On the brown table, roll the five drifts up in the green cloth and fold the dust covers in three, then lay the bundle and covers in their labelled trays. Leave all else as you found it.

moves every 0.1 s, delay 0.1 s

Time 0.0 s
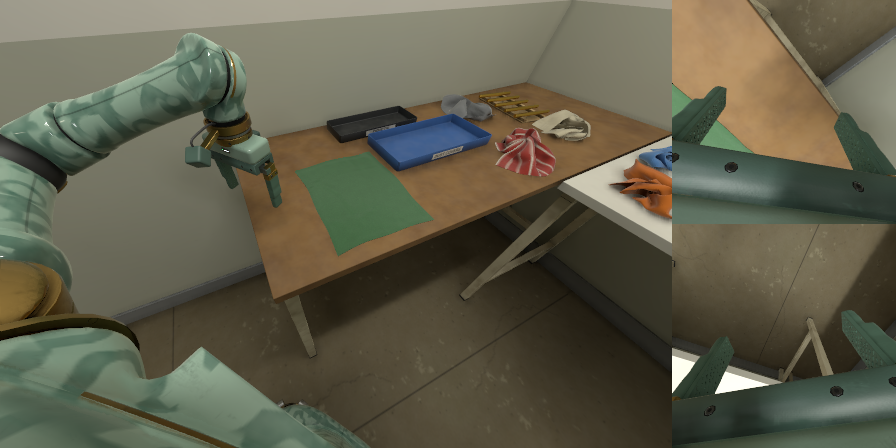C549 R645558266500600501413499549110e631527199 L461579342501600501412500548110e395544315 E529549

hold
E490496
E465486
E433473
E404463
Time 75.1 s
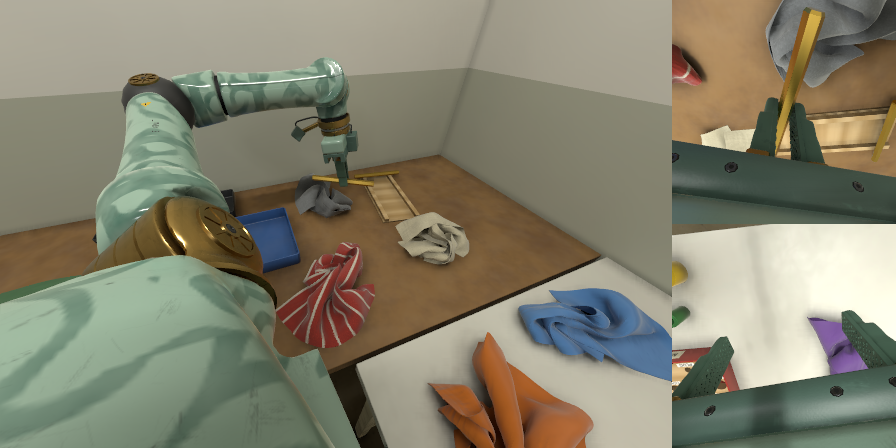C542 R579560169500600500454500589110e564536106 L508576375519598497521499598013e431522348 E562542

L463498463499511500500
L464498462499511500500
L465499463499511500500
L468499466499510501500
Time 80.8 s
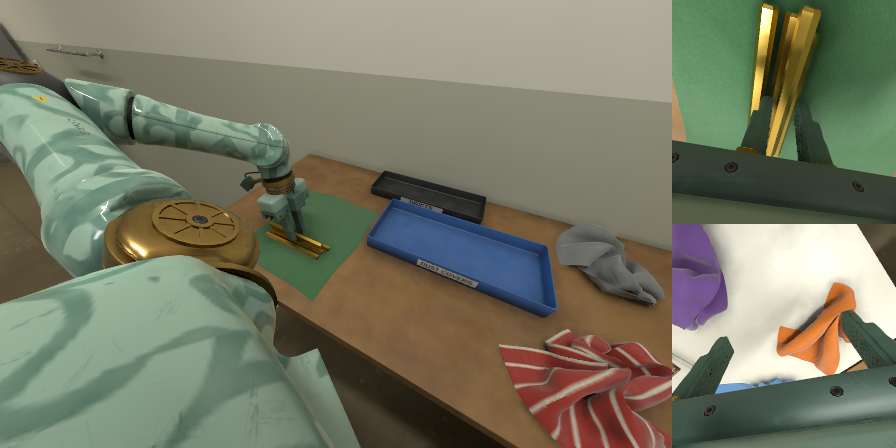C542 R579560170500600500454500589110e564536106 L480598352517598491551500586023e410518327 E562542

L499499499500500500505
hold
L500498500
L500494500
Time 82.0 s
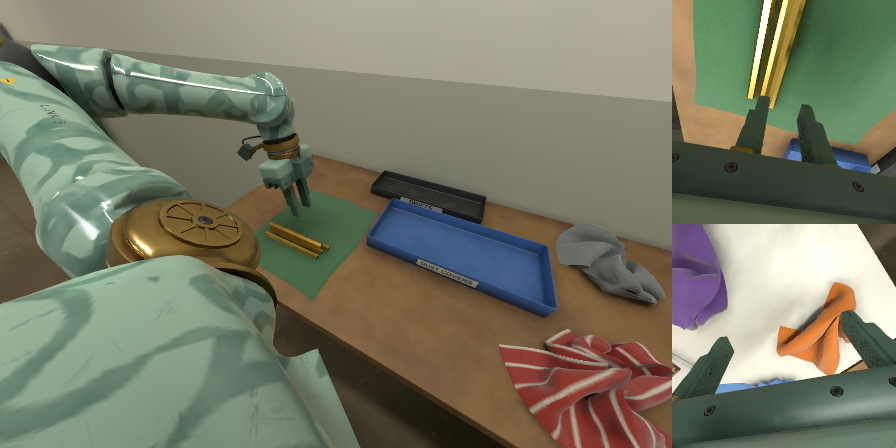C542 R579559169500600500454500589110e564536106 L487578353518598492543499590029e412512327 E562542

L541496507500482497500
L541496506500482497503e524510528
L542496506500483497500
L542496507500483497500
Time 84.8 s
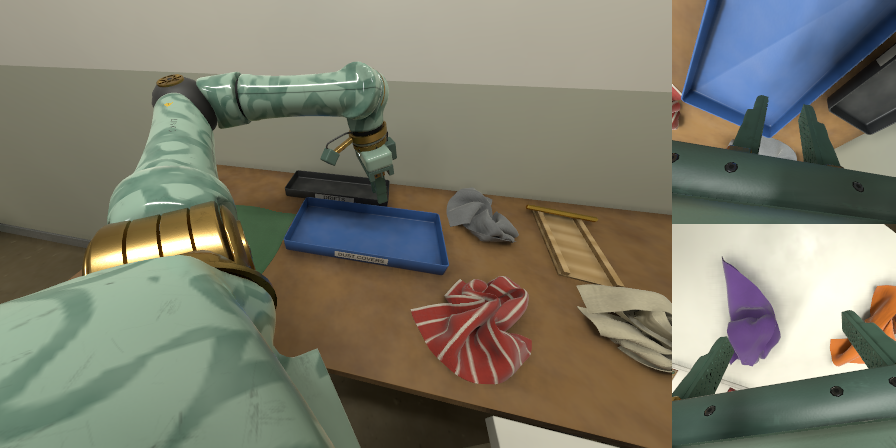C542 R579560169500600500454500589110e564536106 L529573359529596505482500598032e441526353 E562542

B521509422
B520509424
B519509428
B518509432
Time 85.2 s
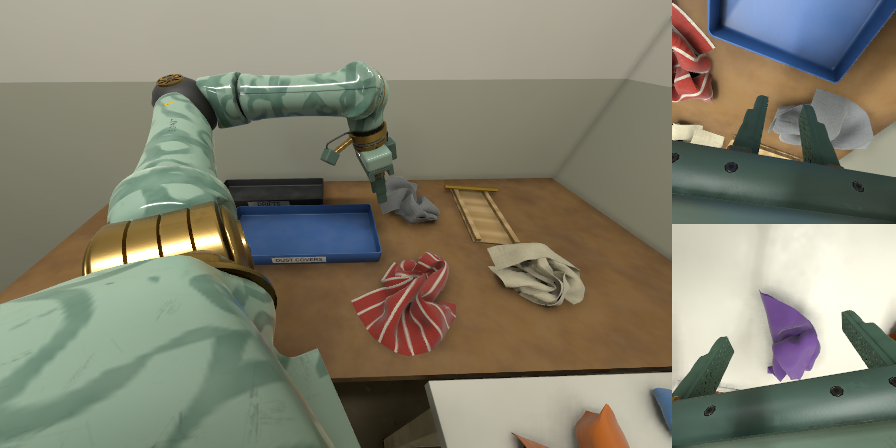C542 R579560169500600500454500589110e564536106 L529573359529596505482500598032e441526353 E562542

B517508437
B515507444
B512506453
B510505461
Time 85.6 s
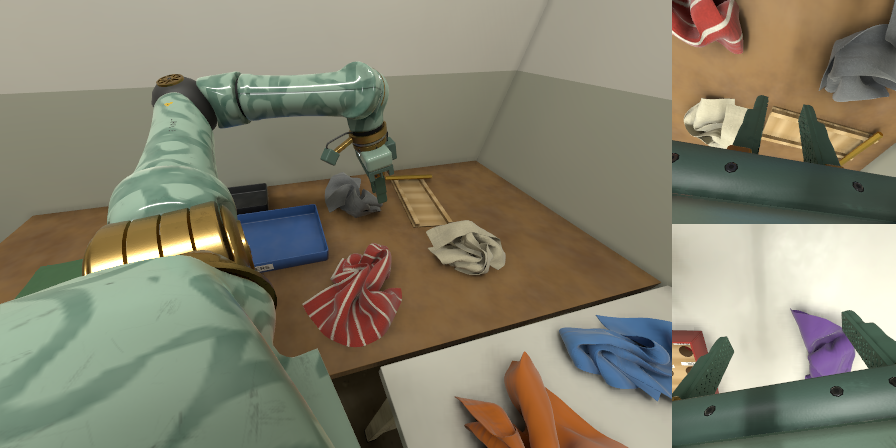C542 R579560169500600500454500589110e563536106 L529573359529596505482500598032e441526353 E562542

B508504471
B505502481
B502501491
hold
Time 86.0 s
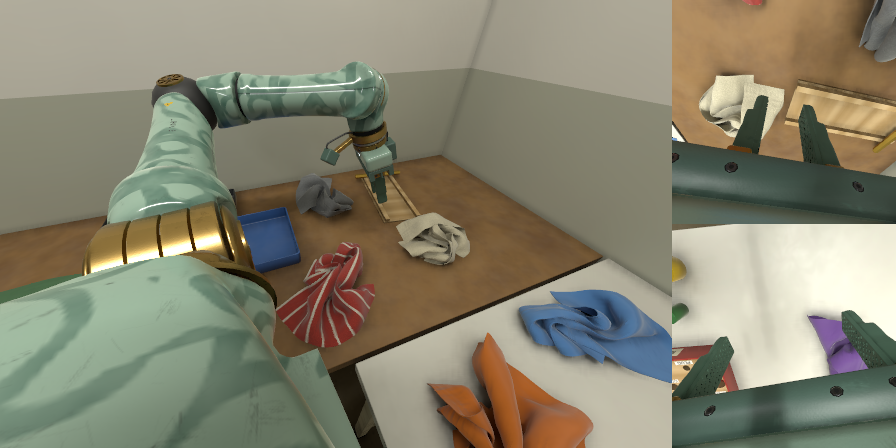C542 R579560169500600500454500589110e563536106 L529573359529596505482500598032e441526353 E562542

hold
hold
hold
hold
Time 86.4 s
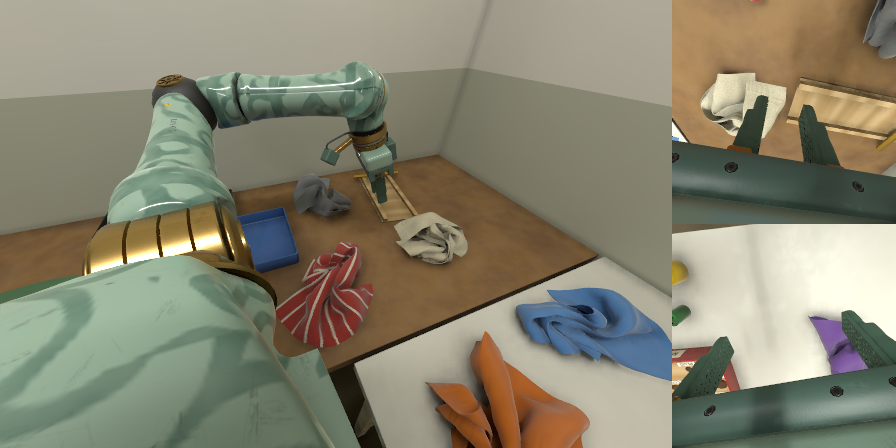C542 R579560169500600500454500589110e564536106 L529573359529596505482500598032e441526353 E562542

hold
L500500504
L501501510501500500500
L503502520502499500500
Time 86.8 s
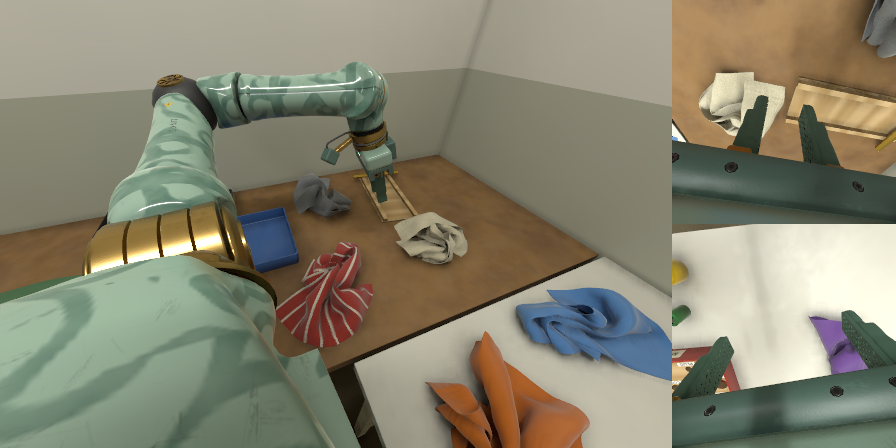C542 R579560170500600500454500589110e564536106 L529574360529596505482500598032e441526354 E562542

L504503529503499501500
L505504537503499501500
L506506543504499500500
L506506545505499500500
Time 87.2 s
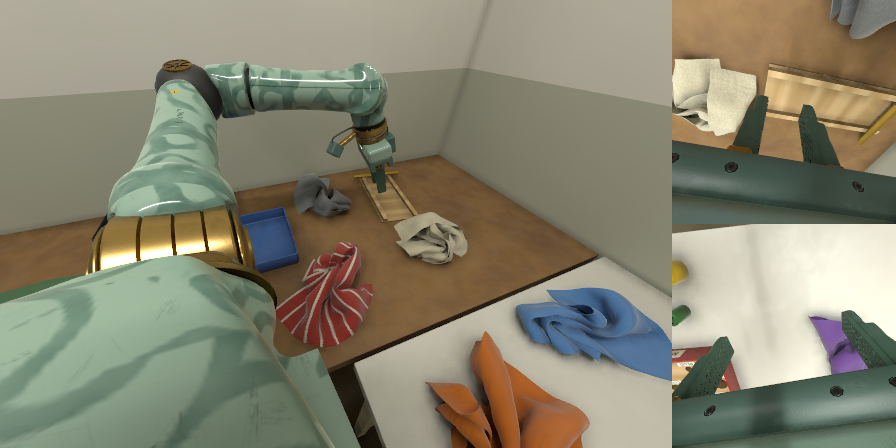C542 R579560170500600500454500589110e564536106 L531575374527596509481496598032e444521354 E562542

L506505546505498500500
L507505546505498500500
L507506546505499501500
L507506546505499501500
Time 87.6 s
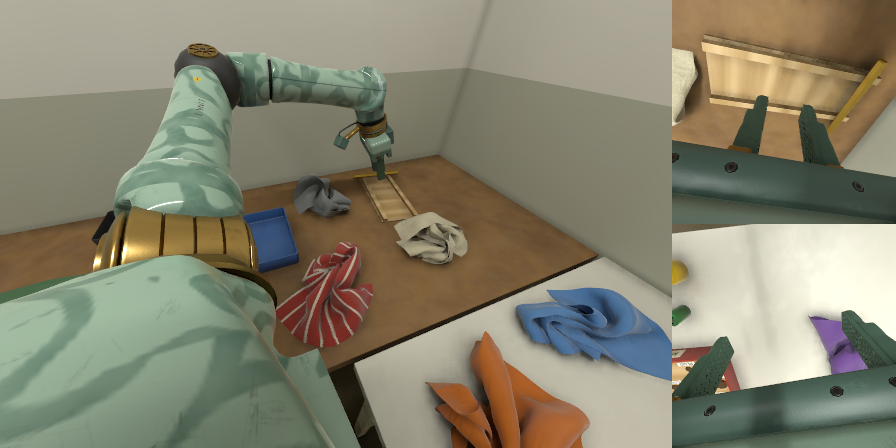C542 R579560170500600500454500589110e564536106 L534578395526595516479489597032e453517355 E562542

L507505547505498500500
L506507546505498500500
L506510543505498500500
L506516532
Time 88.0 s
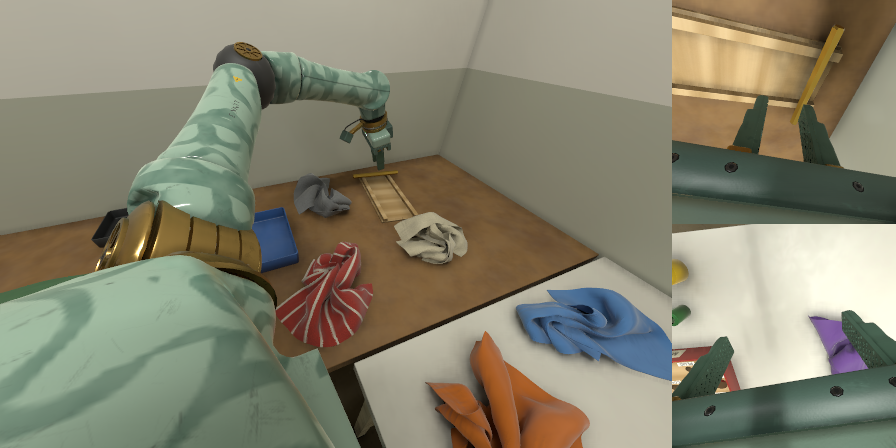C542 R579560169500600500454500589110e564536106 L536582415524594523477483596032e467516357 E562542

L505521520
L503518510
L501511503
L500505500501500500500
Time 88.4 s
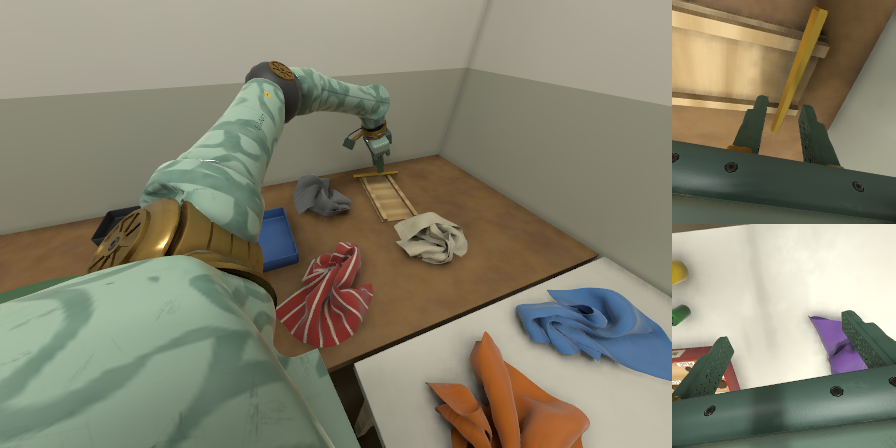C542 R579560169500600500454500589110e564536106 L538590423524594525476481595032e476522358 E562542

hold
hold
hold
L499501501
L498505503498500500500
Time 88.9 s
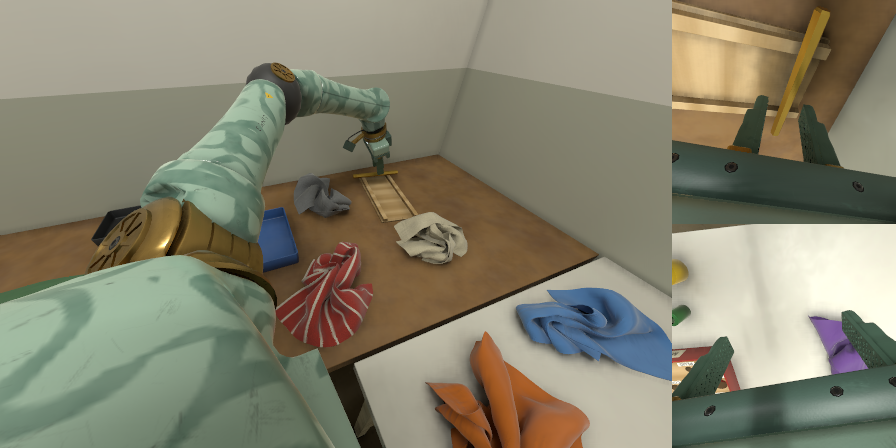C542 R579560169500600500454500589110e564536106 L538590423524594525476480595032e477522358 E562542

L497510505496501500500
L497514507495502500496
L498513506496501500500
L500510503
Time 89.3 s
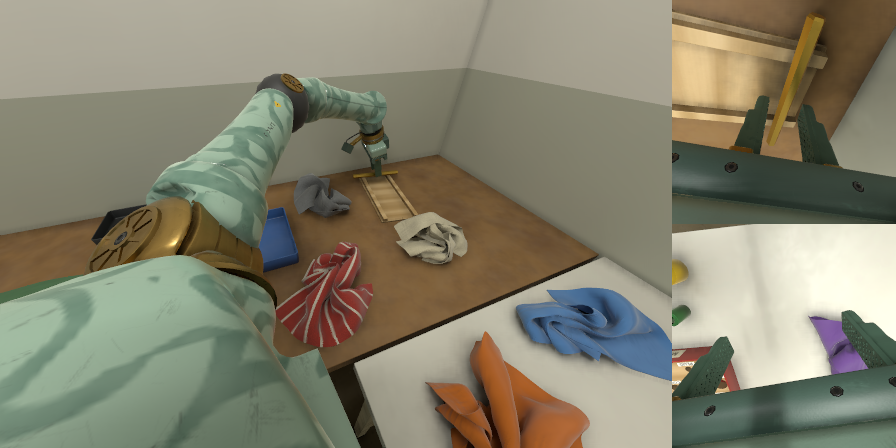C542 R579560170500600500454500589110e564536106 L537595425524595520477485596028e481527359 E562542

L501506502
L501503501
hold
L500500500500500500497
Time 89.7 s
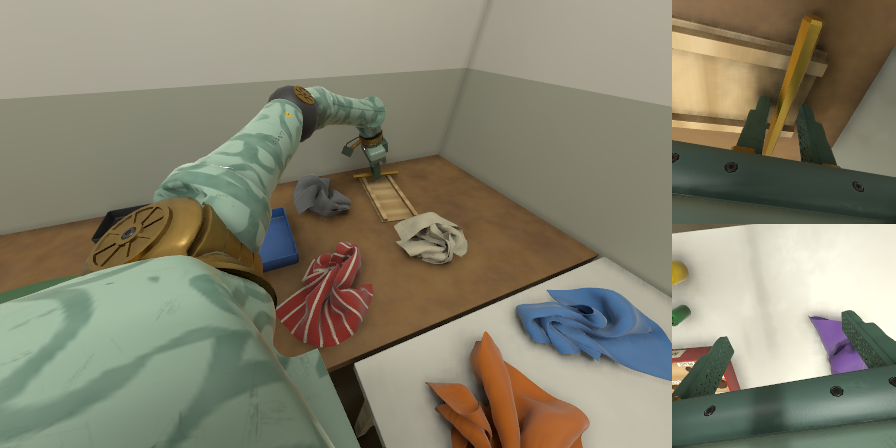C542 R579560169500600500454500589110e564536106 L538598426524595519477487596028e484530359 E562542

hold
hold
L499499500501500500493
hold
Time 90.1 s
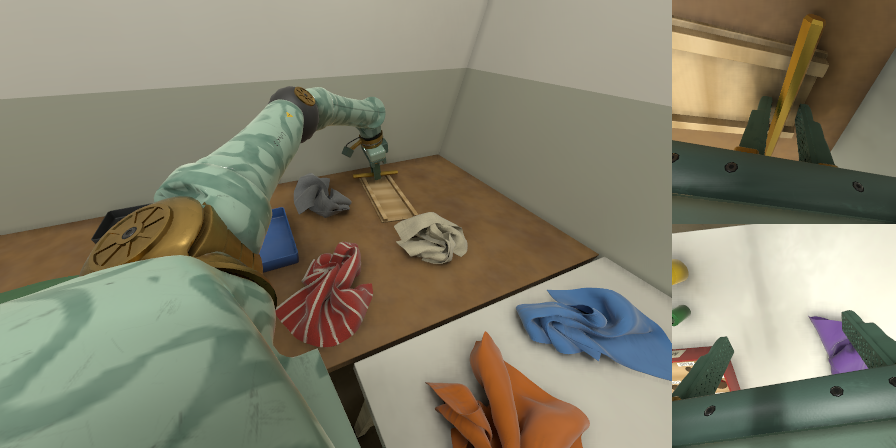C542 R579560169500600500454500589110e564536106 L538598426524595519477487596025e484530358 E562542

L499499500500500500492
hold
L500500499
L500500499500500500495
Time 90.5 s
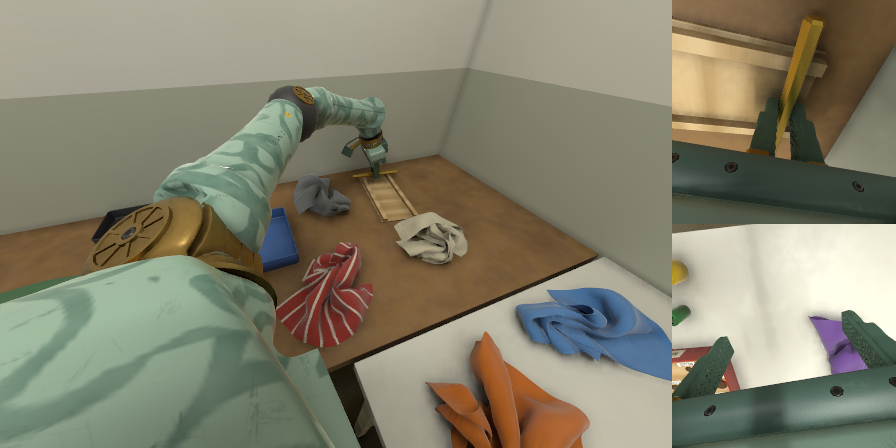C542 R579560169500600500454500589110e564536106 L538598427524595519477486596014e483530359 E562542

L500500499500500500495
hold
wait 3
L500495500
L500488500
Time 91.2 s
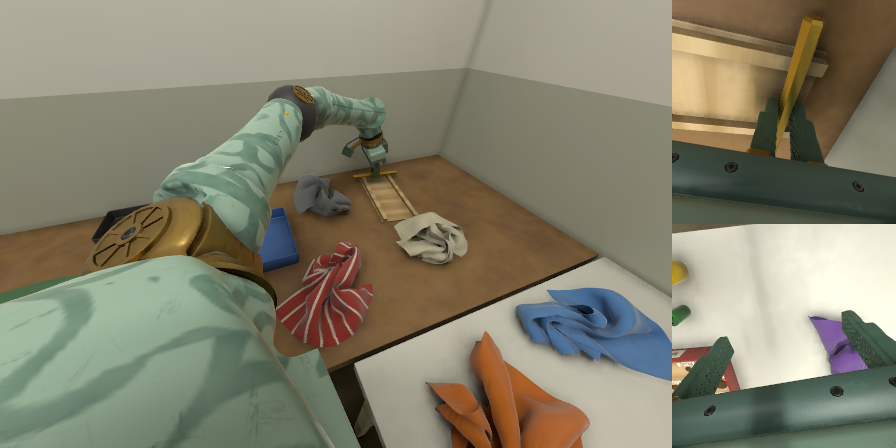C542 R579560170500600500454500589110e564536106 L538598426524595520477486596013e483530359 E562542

L500477500
L498467499
L494461493500501500500
L489461486500502500500
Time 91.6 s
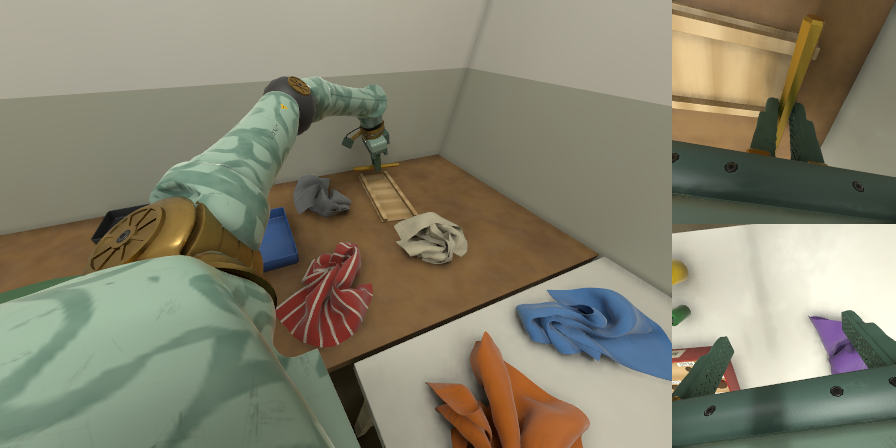C542 R579560169500600500454500589110e564536106 L537589426524595519477486596013e482526358 E562542

L480471476500506500500
L473484467499510500500
L470493462499511500500
L470498460499510500500
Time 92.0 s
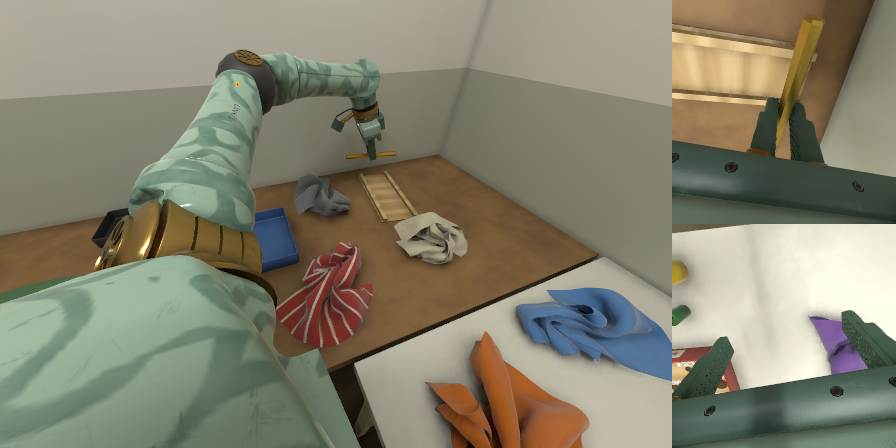C542 R579560170500600500454500589110e564536106 L530577417526595517486486598013e463519357 E562542

L471499459499510500500
L471499459499511501500
L472500460499511501500e471566491
L473500460499511500500e479563487
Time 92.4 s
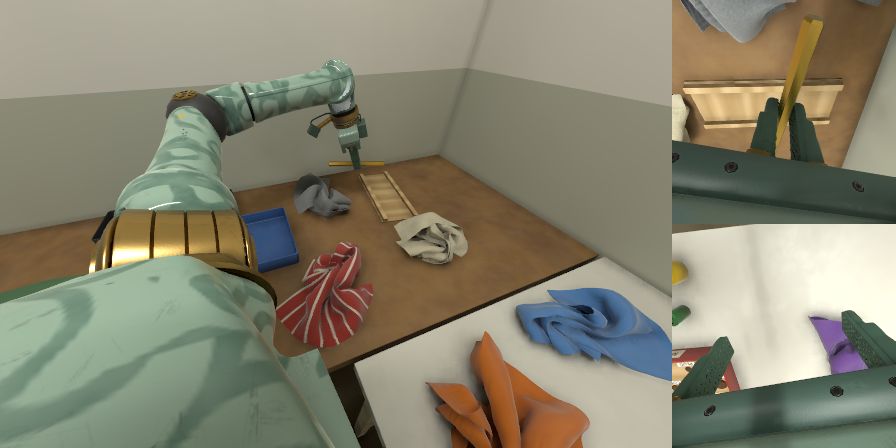C542 R579560170500600500454500589110e564536106 L517576399529595513501486599013e441535355 E562542

L471499461499510501500e483551484
L470499461500510501500e485538483
L470499461500510501500
L470499460499510501500
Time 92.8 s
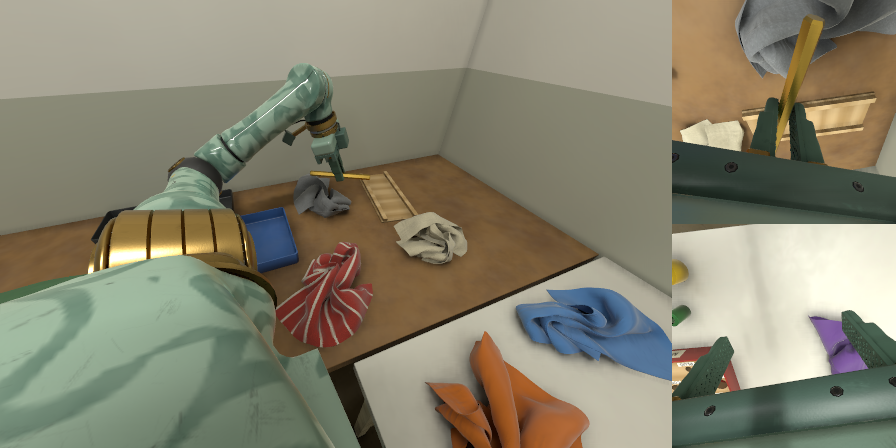C542 R579560169500600500454500589110e564536106 L505576382531595509517486598013e433560348 E562542

L471499460499511501500
L471500460499511501500e471502476
L471500460498510501500e466494473
L471499460498510501500e467492471
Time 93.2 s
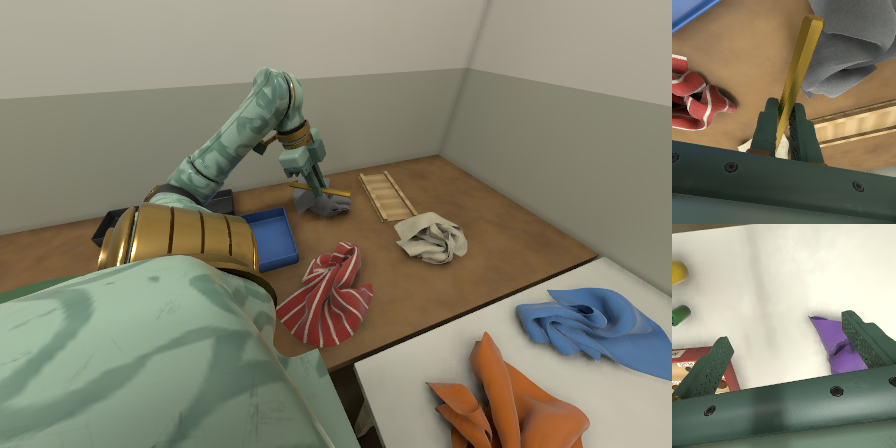C542 R579560169500600500454500589110e564536106 L492576365531595504531485594013e422566338 E562542

L474499465499510500500e470492470
L479499471499508500500e475491473
L485499479499505501500e483493481
L490499487499503501500e488494487
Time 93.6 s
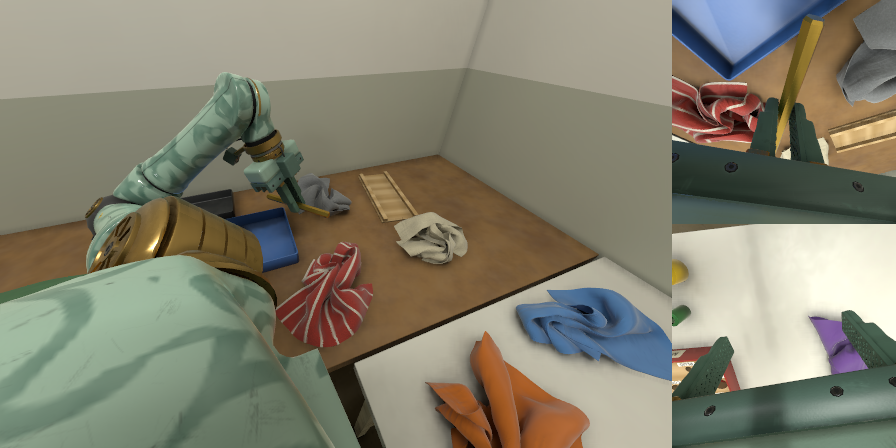C542 R579560170500600500454500589110e564536106 L481576350532595500543486589013e409563325 E562542

L495499493499502500500
hold
hold
hold
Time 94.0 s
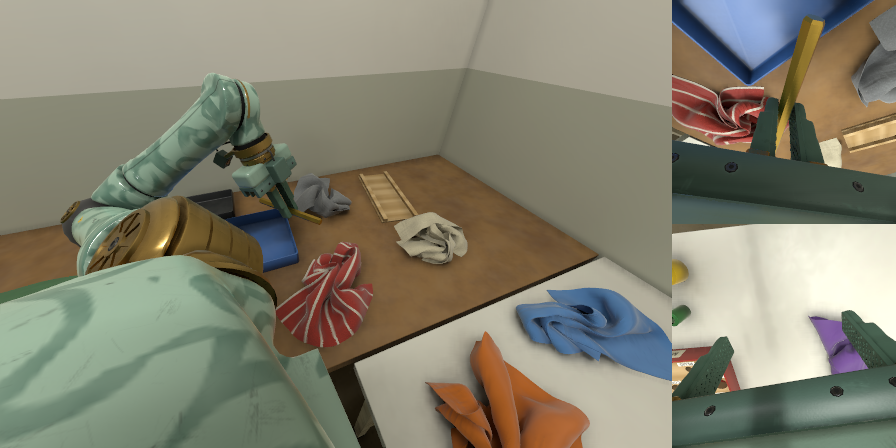C542 R579560170500600500454500589110e564536106 L479576346531595498546487588013e406562322 E562542

B499500502
B498498509
B495497520
B492495531
B490493540
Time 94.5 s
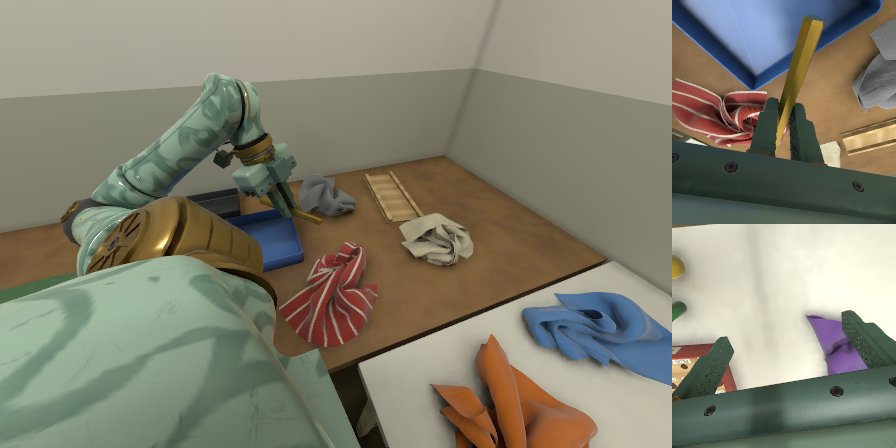C542 R579560170500600500454500589110e563536106 L478576346531595498546487588013e406562322 E562542

B488492549
B486491557
B485489563
B483488568
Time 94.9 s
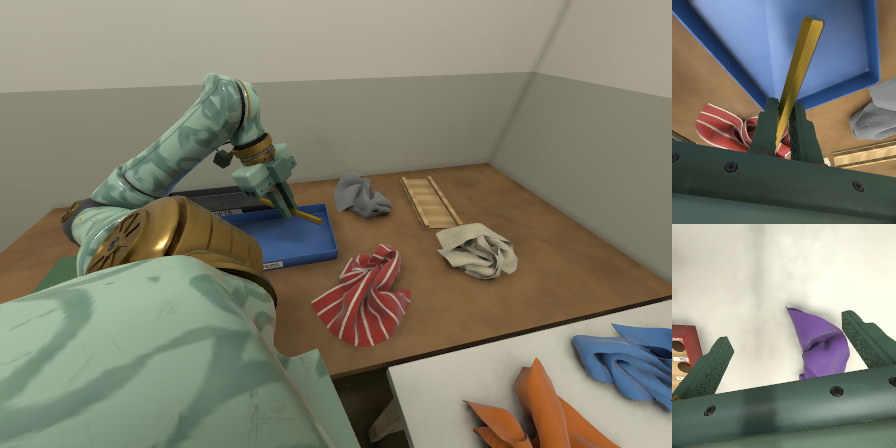C542 R579560170500600500454500589110e564536106 L479576346531595498546487588013e406562322 E562542

B482487573
B481486576
B481486578
B481487578
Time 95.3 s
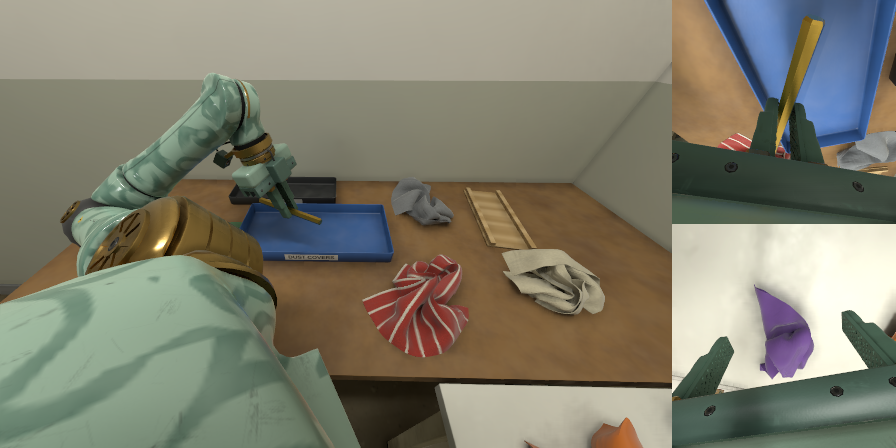C542 R579560169500600500454500589110e564536106 L479576346531595498546487588013e406562322 E562542

B482487576
B482487573
B483488569
B484489564
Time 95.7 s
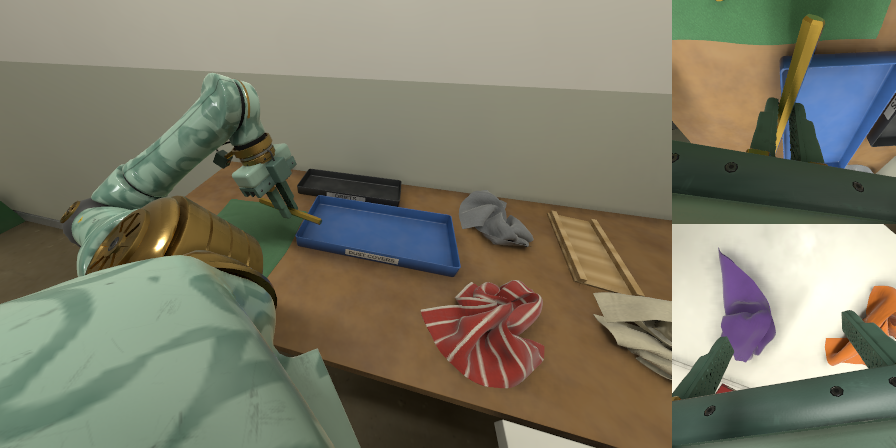C542 R579560169500600500454500589110e564536106 L479576346531595498546487588013e406562322 E562542

B486490557
B488492549
B490494540
B492495531
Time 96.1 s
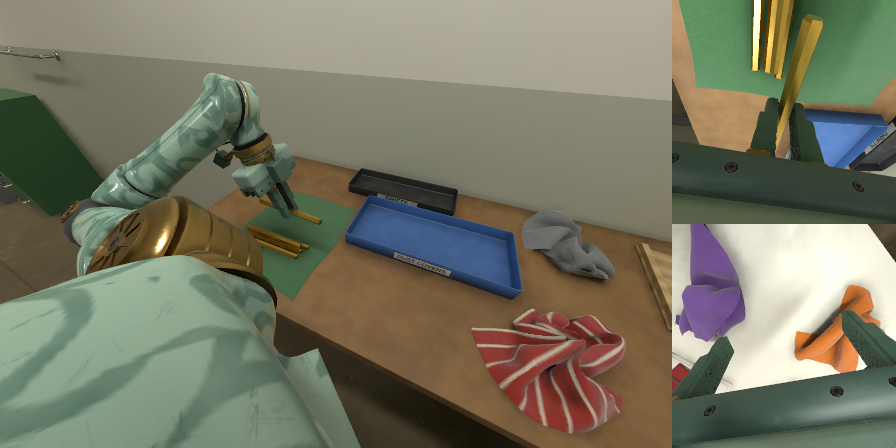C542 R579560170500600500454500589110e564536106 L479576346531595498546487588013e406562322 E562542

B495496521
B498498510
hold
hold
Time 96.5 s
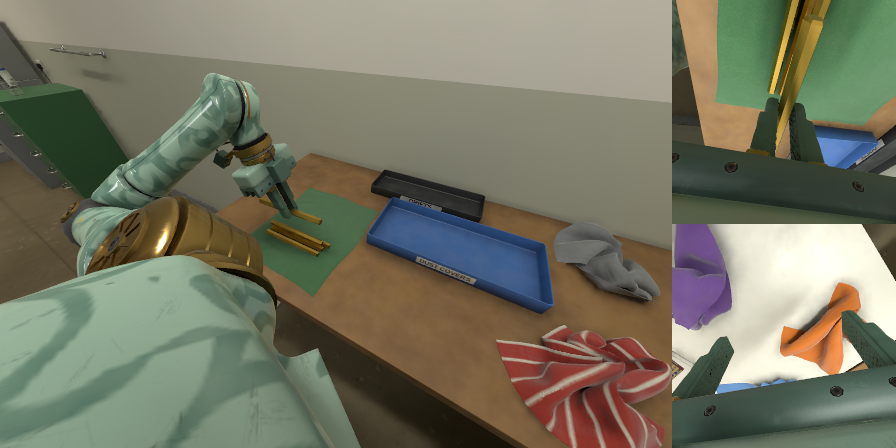C542 R579560170500600500454500589110e564536106 L479576346531595498546487588013e406562322 E562542

hold
hold
hold
hold
L499503501
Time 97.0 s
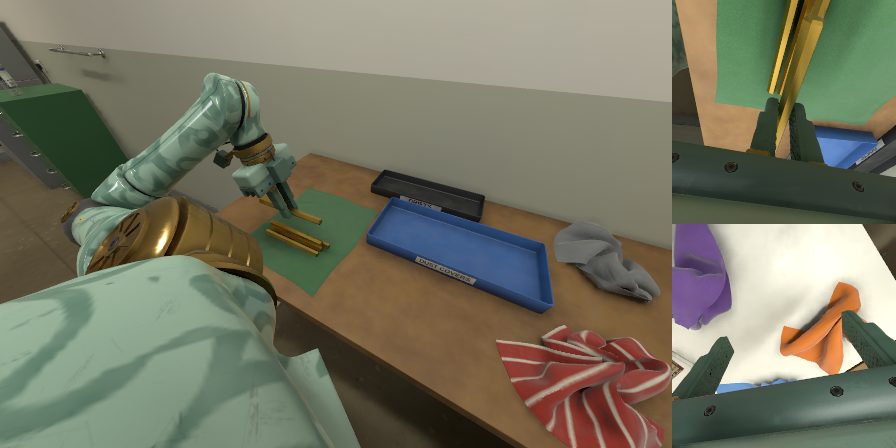C542 R579560170500600500454500589110e564536106 L479576346531595498546487588013e406562322 E562542

L499508503
L498516506
L496523508
L496527507501501500500
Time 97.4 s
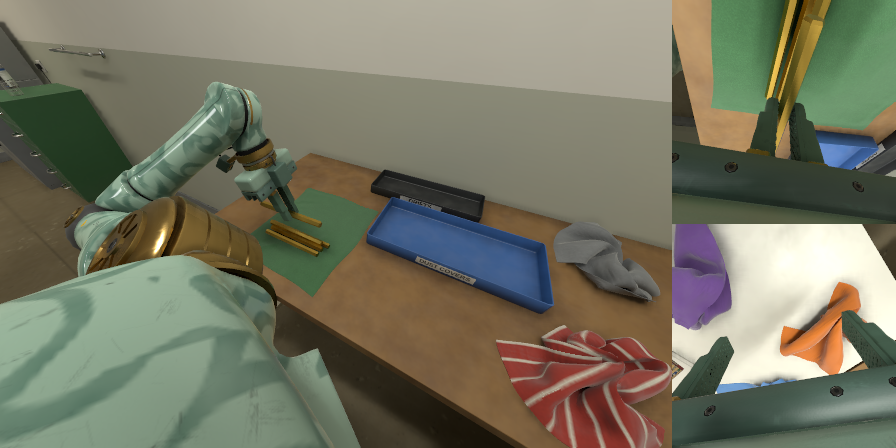C542 R579560170500600500454500589110e564536106 L478580348531595498546487588013e407565320 E562542

L497527506
L498522504e506520491
L499516501e506517493
L500511500
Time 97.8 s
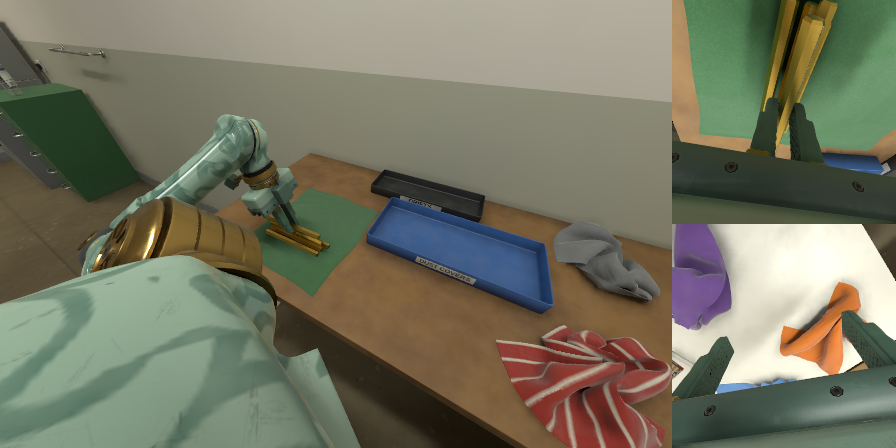C542 R579560169500600500454500589110e564536106 L477592350531595498547487587013e409575315 E562542

L499506500
L499503499
L499501500
L500500500
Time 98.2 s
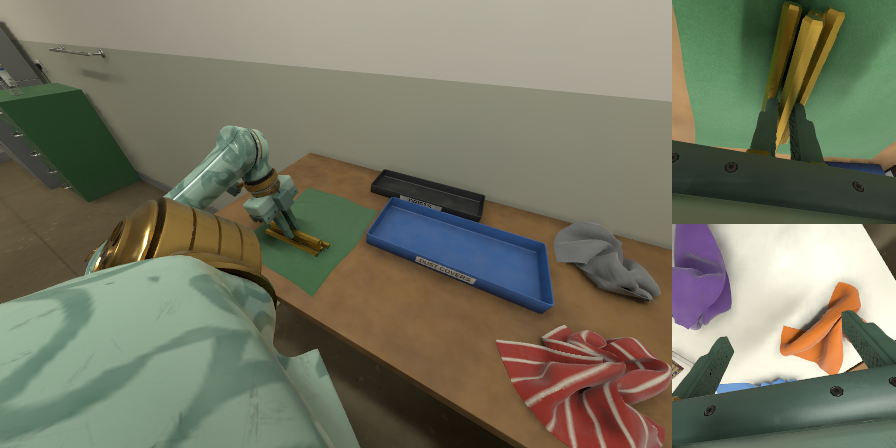C542 R579559169500600500454500589110e564536106 L477595350531595498547487587013e410578313 E562542

hold
hold
hold
L500499500500500500510
L500500500500500500505
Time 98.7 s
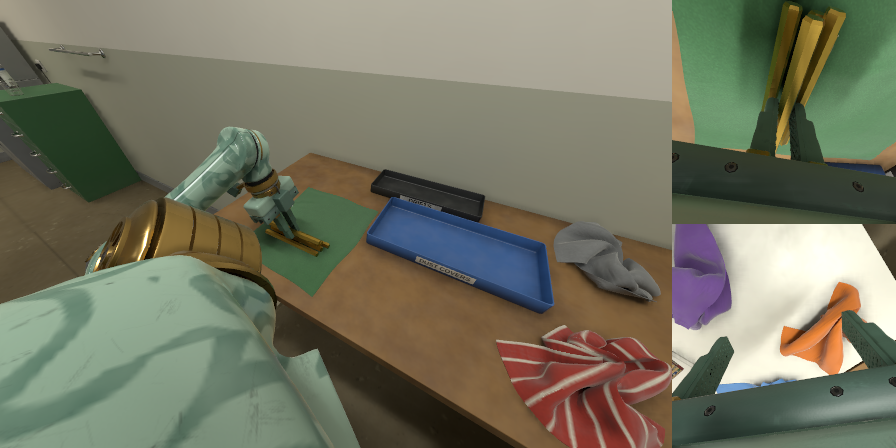C542 R579559169500600500454500589110e564536106 L477596350531595498547487587013e410578313 E562542

hold
hold
L499499500500500500506
hold
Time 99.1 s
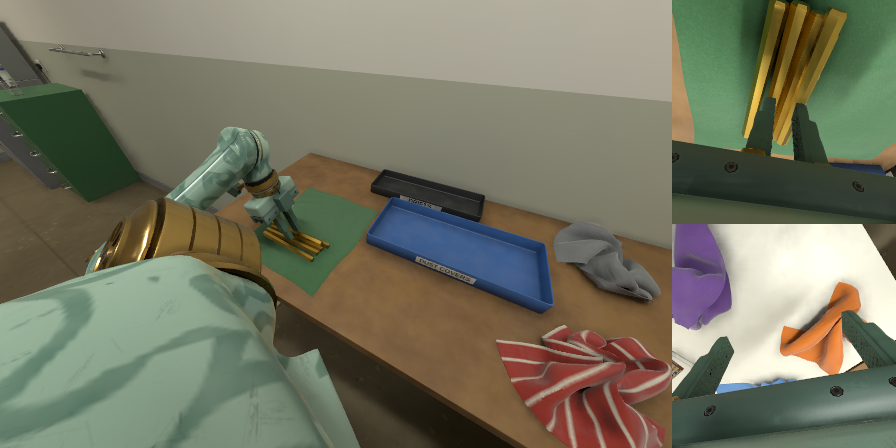C542 R579559169500600500454500589110e564536106 L477596350531595498547487587018e410578313 E562542

L500494499
L500485499
L500479500
L500478500
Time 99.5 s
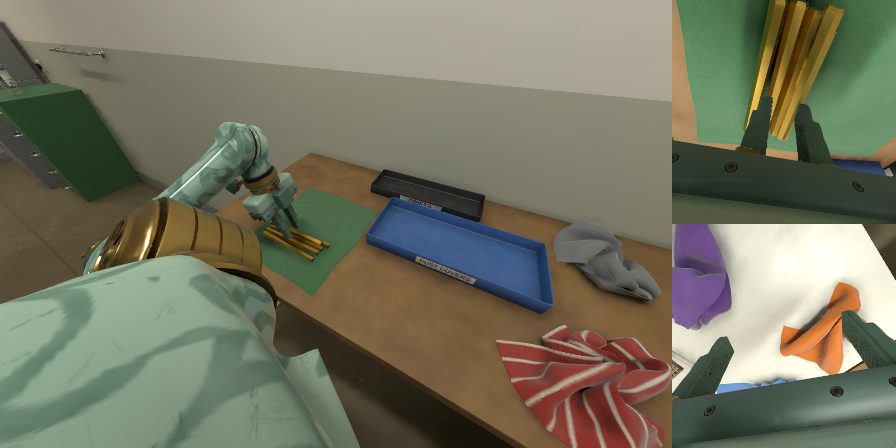C542 R579559169500600500454500589110e564536106 L477592350531595498547487587024e409575315 E562542

L500483500
hold
hold
L500500500
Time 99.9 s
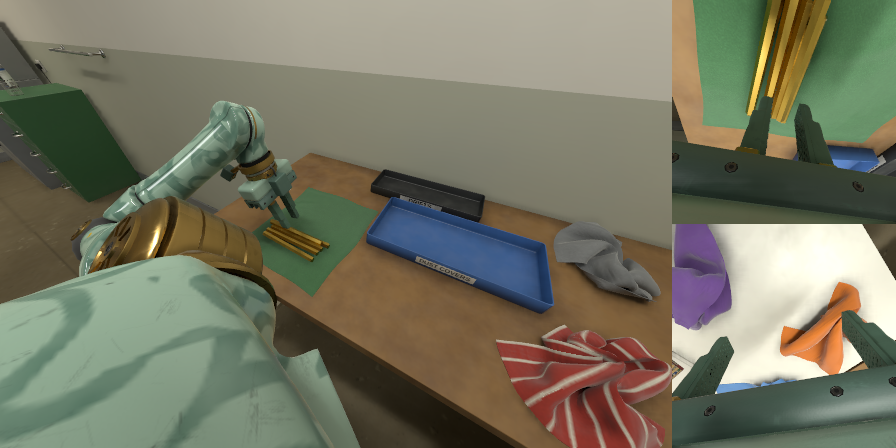C542 R579560169500600500454500589110e564536106 L477586350531595498547487587024e407569318 E562542

hold
R499498499 L500498500
R499493499e500495500 L499493500e493483499
R499486499e500488500 L499486499e488469498
R499480499500500499500e500482500 L499480498e488464500
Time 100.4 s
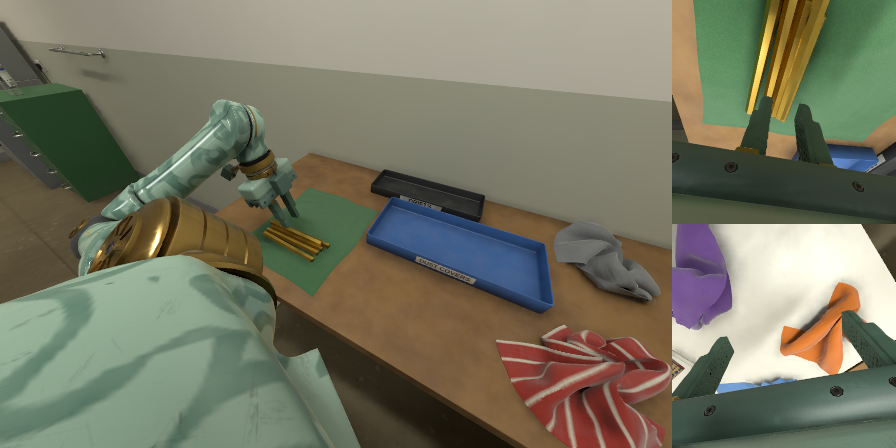C542 R579559169500600500454500589110e564536106 L477585350531595498547486587024e406567318 E562542

R499477499e499480500 L499477499e490464501
R498478499500500499500e497480499 L499480500e492469502
R496478498501500498500e495481497 L500481500e494474501
R495479497e494482496 L500482500500500499500e495477502
